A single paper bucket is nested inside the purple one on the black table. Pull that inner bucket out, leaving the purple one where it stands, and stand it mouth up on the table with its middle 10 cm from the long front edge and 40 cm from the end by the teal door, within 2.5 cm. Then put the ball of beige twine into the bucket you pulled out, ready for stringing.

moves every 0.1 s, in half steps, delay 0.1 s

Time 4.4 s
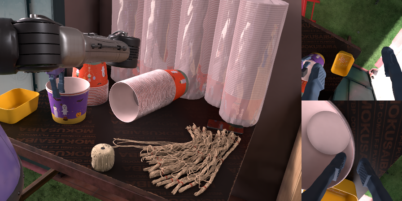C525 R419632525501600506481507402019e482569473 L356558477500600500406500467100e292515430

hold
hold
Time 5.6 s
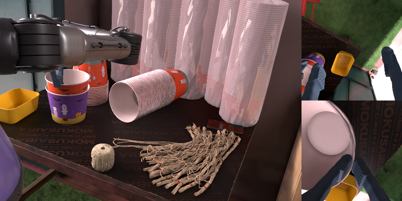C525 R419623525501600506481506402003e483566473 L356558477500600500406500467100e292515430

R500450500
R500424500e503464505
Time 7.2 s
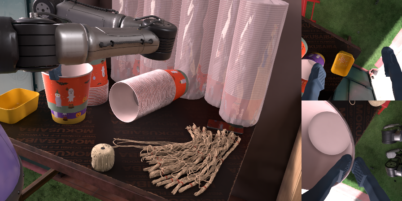C525 R430603480502600507481507402003e506556455 L356558477500600500406500467100e292515431

R502592496
R500590500
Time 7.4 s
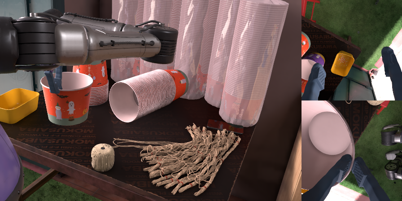C525 R430613478502600506481507402003e507559454 L356558477500600500406500467100e292515431

R500584500
R500564500
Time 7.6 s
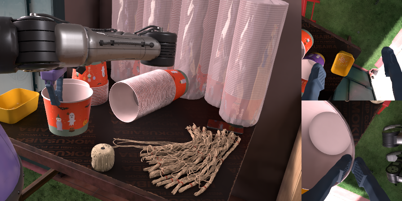C525 R430623479502600506481507402003e506562454 L356558477500600500406500467100e292515431

R500544500
R500532500
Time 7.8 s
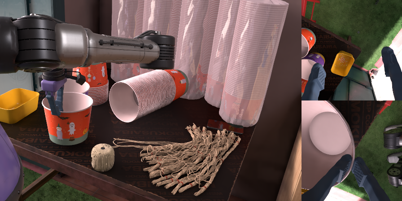C525 R430630479502600506481507402003e506563454 L356558477500600500406500467100e292515431

R499524498
R500512500
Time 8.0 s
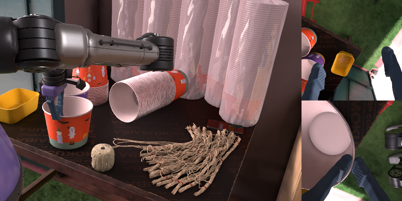C525 R430633478501600507481507402003e506564454 L356558477500600500406500467100e292515431

hold
hold
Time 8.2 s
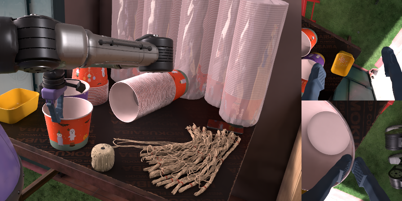C525 R430634479501600507481507402003e506564454 L356558477500600500406500467100e292515431

R500500500500500500519
hold
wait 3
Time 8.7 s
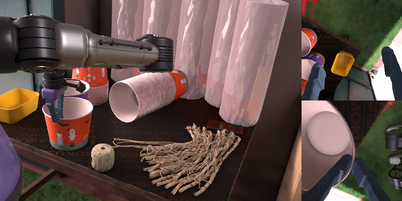C525 R430634479501600507481507402003e506564454 L356558477500600500406500467100e292515431

hold
hold
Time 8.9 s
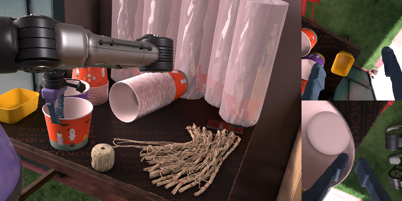C525 R430634479501600507481507402025e506564454 L356558477500600500406500467100e292515431

hold
R500498500500500500503
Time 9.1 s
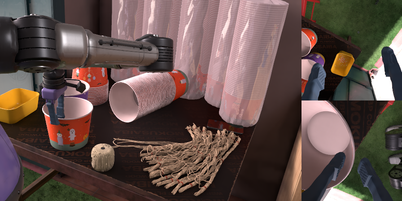C525 R430634478501600507481507402025e506564454 L356558477500600500406500467100e292515431

R500480500
R503458498500500500512
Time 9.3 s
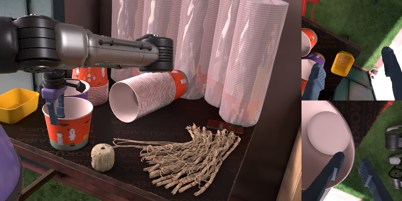C525 R430632478501600507481507402028e506564454 L356558477500600500406500467100e292515431

R521452492
R543458484498500501518
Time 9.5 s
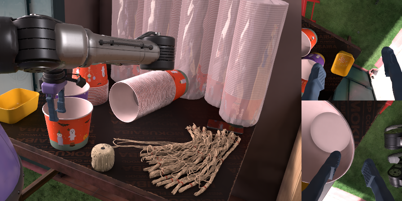C525 R432627478501600507481507402040e508561452 L356558477500600500406500467100e292515431

R566476475496500501500
R581494469496500501522
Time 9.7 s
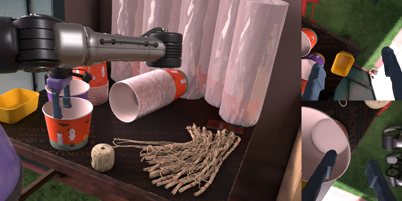C525 R439623475501600506481506402058e513556445 L356558477500600500406500467100e292515431

R590504465496500501500
R590506465493500500528
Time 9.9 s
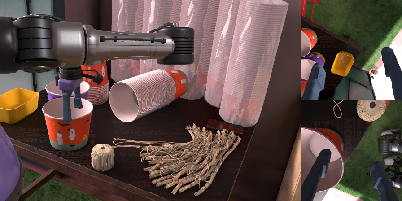C525 R449624471500600504481504402076e519550435 L356558477500600500406500467100e292515431

R587510467493500500500e530452412
R581520469496500501500
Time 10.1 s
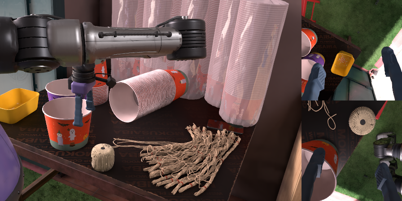C525 R459625467500600501481501402100e522544425 L356558477500600500406500467100e292515431

R563540477497500500500
R541556485
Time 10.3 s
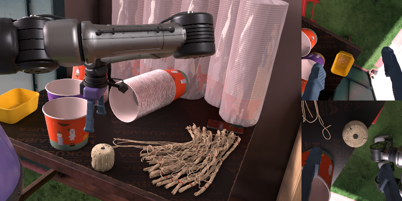C525 R466629464500600501481500402100e524541419 L356557477500600500406500467100e292515430

R521554492
R508540497500500500500
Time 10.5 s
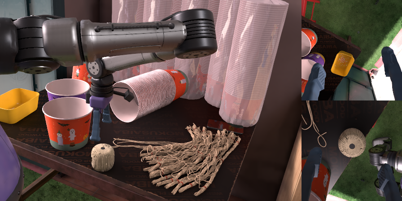C525 R469635463500600500481500402100e523541420 L356558477500600500406500467100e292515430

R500520500
hold
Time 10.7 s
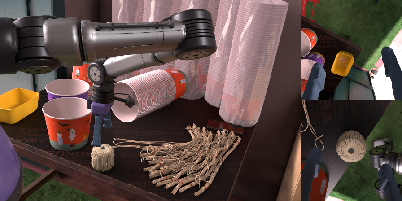C525 R469638463500600500481500402100e523542421 L356558477500600500406500467100e292515431

R500500500
hold
R500504500
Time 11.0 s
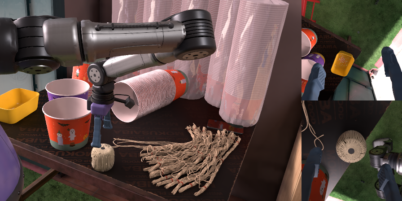C525 R469638463500600500481500402100e523542421 L356558477500600500406500467100e292515430

R501518502
R501536502
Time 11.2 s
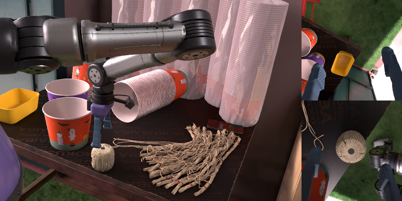C525 R469640463500600500481500402100e523542422 L356558477500600500406500467100e292515430

R500548500
R500554500500500500497
